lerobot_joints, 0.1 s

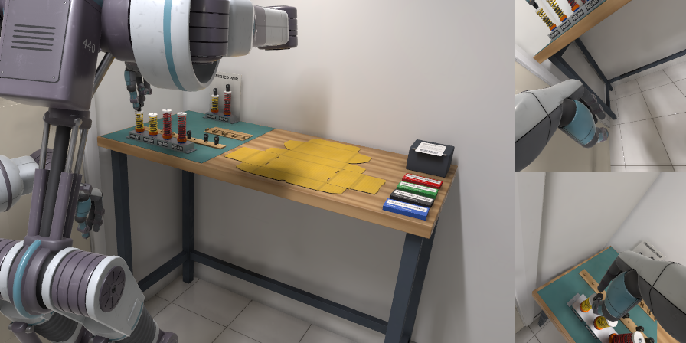R joints 112 14 -97 111 48 -89 99, 630 172 979, 0 0 -100, 100 2 0, 10, tips 21 36 153, 23 80 155, 9 54 90. L joints -22 25 -17 141 -16 -58 36, 274 170 688, 0 0 -100, -100 0 0, 20, tips 22 -38 153, 30 -78 154, 6 -78 154. Torso joints 472. Base. Camera -753 -479 1333, 92 16 -36, 19 -98 6
{"right_j1.pos": 111.5, "right_j2.pos": 13.8, "right_j3.pos": -97.2, "right_j4.pos": 110.8, "right_j5.pos": 48.4, "right_j6.pos": -88.7, "right_j7.pos": 98.6, "right_grip.pos": 9, "right_thumb_x.pos": 21.4, "right_thumb_y.pos": 35.9, "right_thumb_z.pos": 152.7, "right_index_x.pos": 23.4, "right_index_y.pos": 79.6, "right_index_z.pos": 154.6, "right_middle_x.pos": 8.7, "right_middle_y.pos": 54.0, "right_middle_z.pos": 89.5, "left_j1.pos": -22.0, "left_j2.pos": 25.3, "left_j3.pos": -16.8, "left_j4.pos": 140.6, "left_j5.pos": -16.3, "left_j6.pos": -58.3, "left_j7.pos": 35.9, "left_grip.pos": 17, "left_thumb_x.pos": 21.5, "left_thumb_y.pos": -38.0, "left_thumb_z.pos": 153.3, "left_index_x.pos": 29.7, "left_index_y.pos": -77.7, "left_index_z.pos": 154.4, "left_middle_x.pos": 6.0, "left_middle_y.pos": -78.4, "left_middle_z.pos": 154.3, "t1.pos": 472.5, "forward.pos": 0.0, "left.pos": 0.0, "turn_left.pos": 0.0}

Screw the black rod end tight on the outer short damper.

{"right_j1.pos": 112.4, "right_j2.pos": 19.4, "right_j3.pos": -98.1, "right_j4.pos": 112.3, "right_j5.pos": 49.6, "right_j6.pos": -70.4, "right_j7.pos": 75.2, "right_grip.pos": 9, "right_thumb_x.pos": 21.5, "right_thumb_y.pos": 35.5, "right_thumb_z.pos": 152.5, "right_index_x.pos": 22.8, "right_index_y.pos": 80.1, "right_index_z.pos": 154.5, "right_middle_x.pos": 8.7, "right_middle_y.pos": 54.2, "right_middle_z.pos": 92.2, "left_j1.pos": -22.1, "left_j2.pos": 25.4, "left_j3.pos": -16.8, "left_j4.pos": 140.4, "left_j5.pos": -16.2, "left_j6.pos": -58.2, "left_j7.pos": 35.9, "left_grip.pos": 17, "left_thumb_x.pos": 21.7, "left_thumb_y.pos": -37.7, "left_thumb_z.pos": 153.4, "left_index_x.pos": 29.7, "left_index_y.pos": -78.4, "left_index_z.pos": 154.5, "left_middle_x.pos": 6.0, "left_middle_y.pos": -78.8, "left_middle_z.pos": 154.4, "t1.pos": 473.2, "forward.pos": 0.0, "left.pos": 0.0, "turn_left.pos": 0.0}
